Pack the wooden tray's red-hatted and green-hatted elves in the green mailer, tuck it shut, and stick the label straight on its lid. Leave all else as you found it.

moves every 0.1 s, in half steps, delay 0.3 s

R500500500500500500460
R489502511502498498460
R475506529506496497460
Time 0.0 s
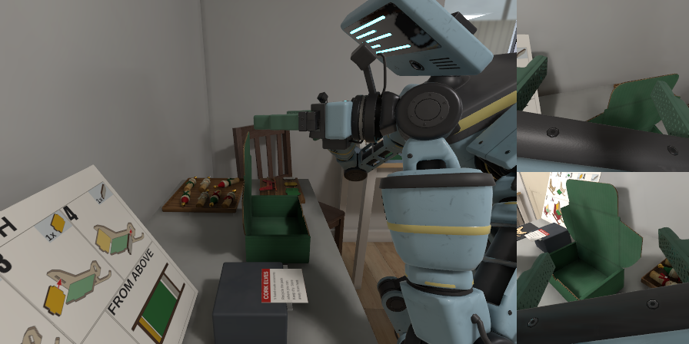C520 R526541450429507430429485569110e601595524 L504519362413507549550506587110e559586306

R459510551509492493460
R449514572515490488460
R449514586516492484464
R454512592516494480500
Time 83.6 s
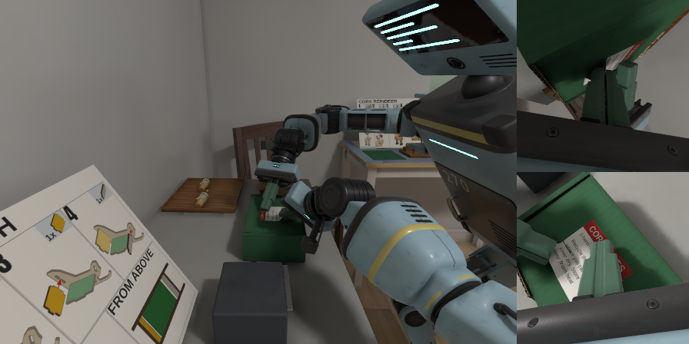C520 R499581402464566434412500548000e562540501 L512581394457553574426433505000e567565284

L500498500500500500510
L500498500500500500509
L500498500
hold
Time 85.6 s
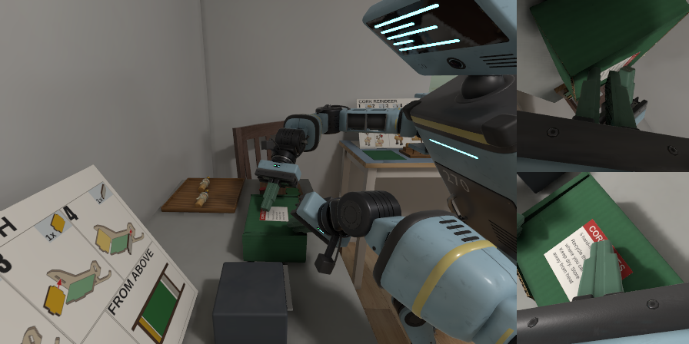C520 R500581402464566434412500548000e563540501 L517581381458552574426433505007e576562273

R496508424 L498512500
R498508428
R521508455e487490475
R542510483
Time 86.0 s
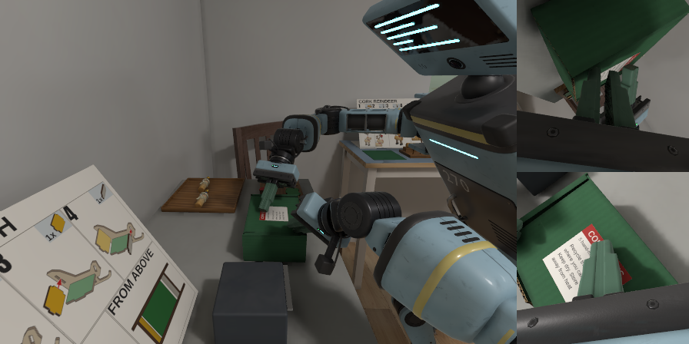C520 R498581399464566434412500548000e562540500 L517581381458552574426432505007e576562273

R533508529
R515508565
R504508578
R508508572
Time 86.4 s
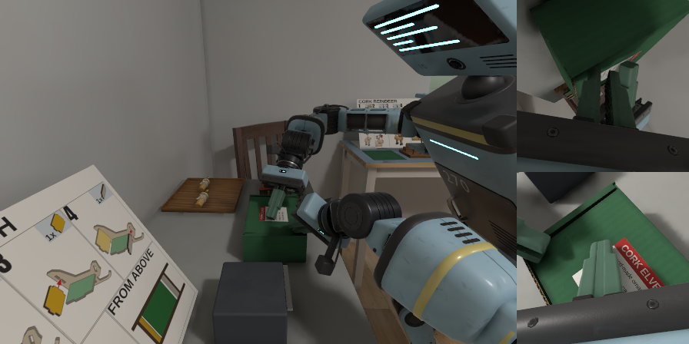C520 R504581391464567435412500548000e559539494 L517581381458552574426432505007e576562273

R527508543e529496541
R541508512e516494522
R531508469e493498491
R507508439e469502455
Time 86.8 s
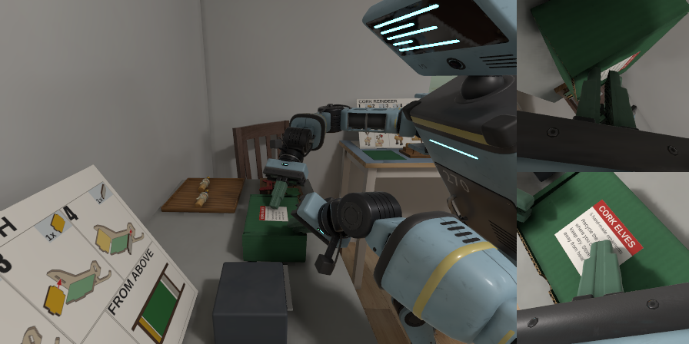C520 R506581406464567435413500548000e566540506 L517581381457552574426432505007e576562273

R498508422e462502442
R498506424e463502438
R498500500500500500510 L498500500500500500500
R498500500500500500505
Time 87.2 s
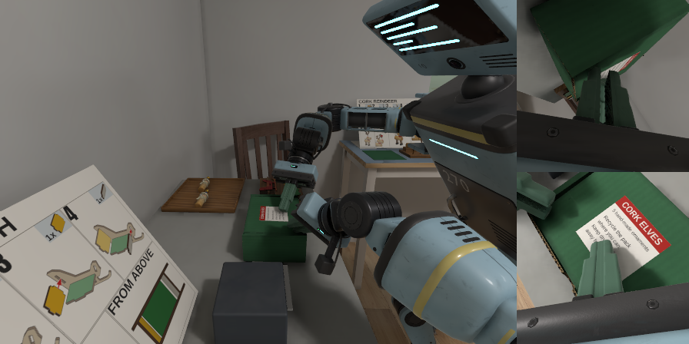C520 R511581399464567435412499548000e565538505 L517581381457552574427432505007e576562273

hold
hold
hold
R500496486 L498512500498498498500
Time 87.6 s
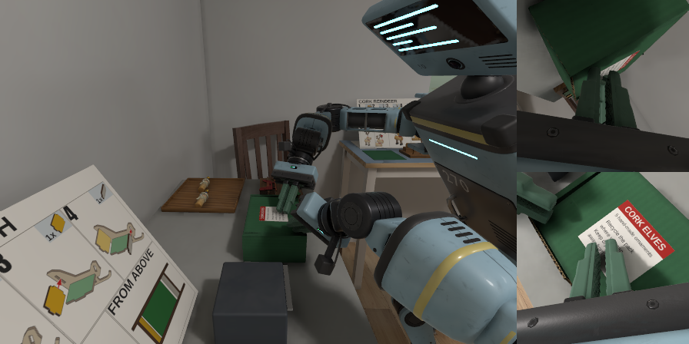C520 R510581399464567435413499548001e564538504 L517581381457551575427432505008e576562273

R501492470500500498500 L498518502496498496500
R498494460 L498518500
R494502462
R495510476
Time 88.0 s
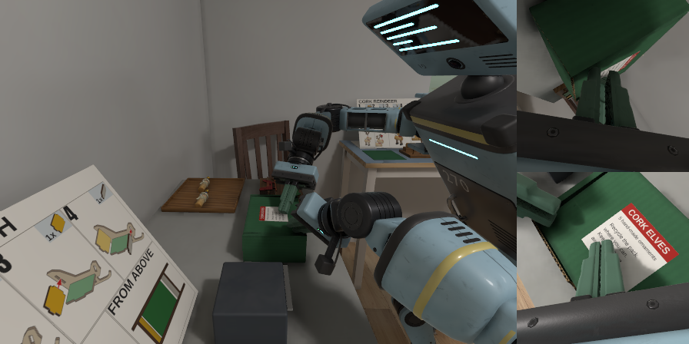C520 R511580397464567435412500548000e563538503 L517581381457552574427432505007e576562273

R499514492
R500510500
R499508506
R498508520
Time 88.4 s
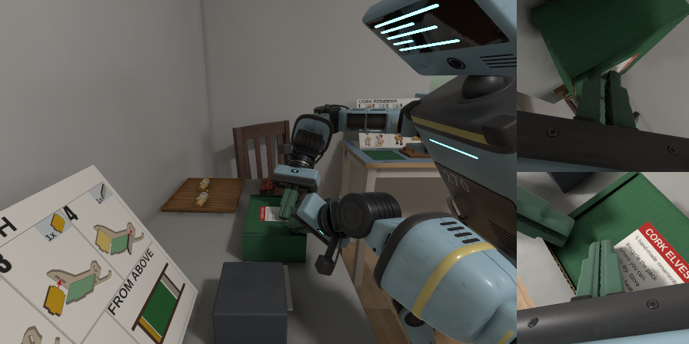C520 R510581390464567435412500548000e560539497 L517581381457552574426433505007e576562273

R501508532
R502508538e517494530
R502506540
R500500536
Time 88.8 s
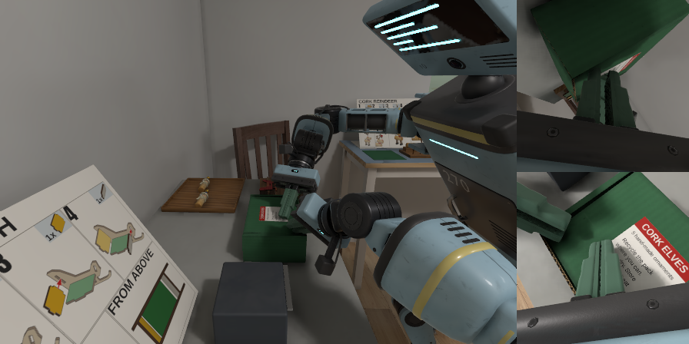C520 R510581393464566435412500548000e561540498 L517581381457552574426433505007e576562273

R501492526 L498512502
R500480516 L498500502
R499474512 L500486502
R499482506 L500486502
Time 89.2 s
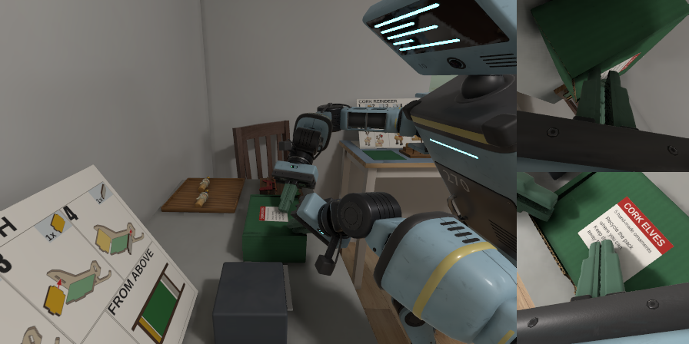C520 R511581401464567435413500548000e565539505 L517581381457552574426433505007e576562273

R500492502
hold
hold
R505486510500500500540 L506482485500500500532
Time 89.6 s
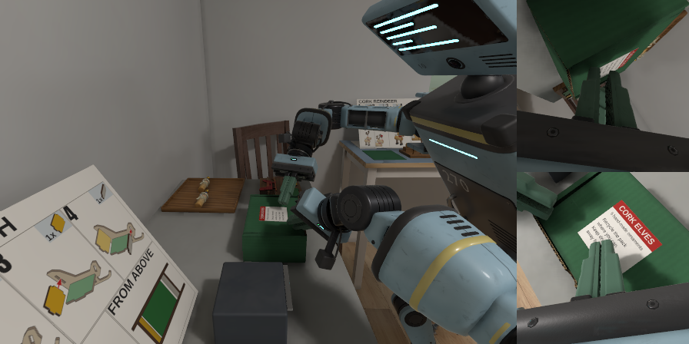C520 R511577403464567435412500548000e566537507 L517579381458553573426433505008e575561273

R510468521 L517462470
R517450530 L528442457
R522440538 L531434450e536454458
R523436542e532466535 L526444457e534456462
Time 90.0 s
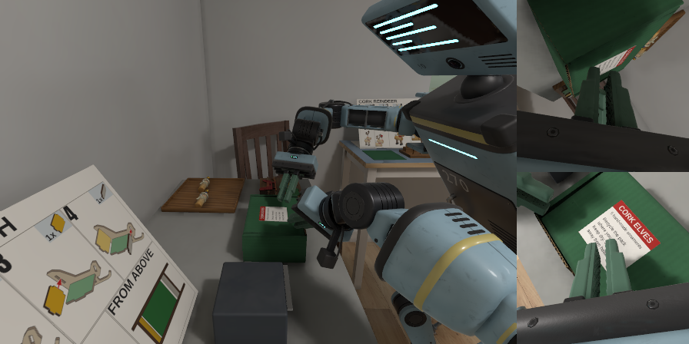C520 R512574404464567435413500548015e567536508 L517576379458553573426433505016e576560272

R522438540 L517460470e525470475
R517450530 L508478485e513488489
R510468521
R505486512
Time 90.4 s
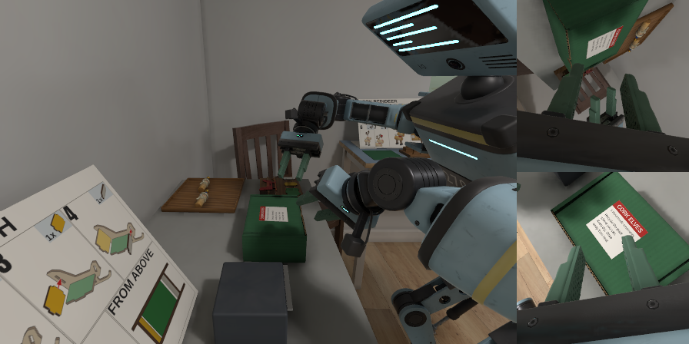C520 R516561412464567435413500548040e573530515 L523564369457553573426433505040e583552264

hold
hold
hold
hold
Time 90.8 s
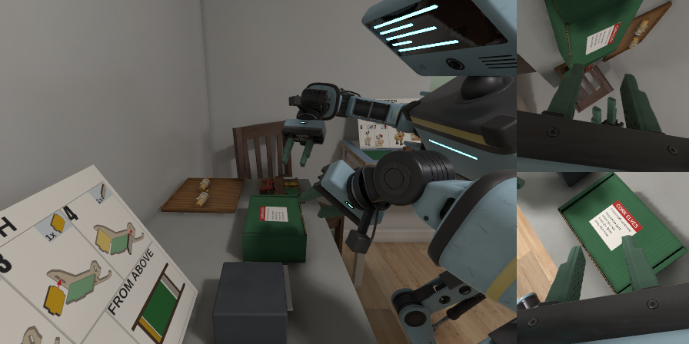C520 R519555416464567435412500548040e577527519 L524562368458554573426433506040e585550263

hold
hold
hold
hold
